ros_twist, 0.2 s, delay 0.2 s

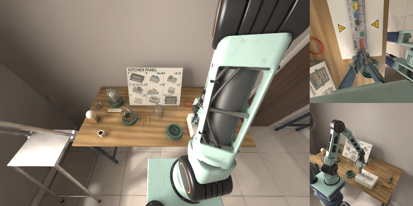R 332 -121 94, 0 0 -100, -99 -15 0, 7. Base. Head 0 50. Camera -3 135 687, 64 0 -77, 0 -100 0

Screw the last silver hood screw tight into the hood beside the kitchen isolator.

twist: {linear: {x: 0.000, y: 0.002, z: 0.000}, angular: {x: 0.00, y: 0.00, z: -0.37}}
gripper: {position: 0.022}
cmd_vel: {linear: {x: 0.000, y: 0.000}, angular: {z: 0.00}}
head: {pan: 0.00, tilt: 0.00}
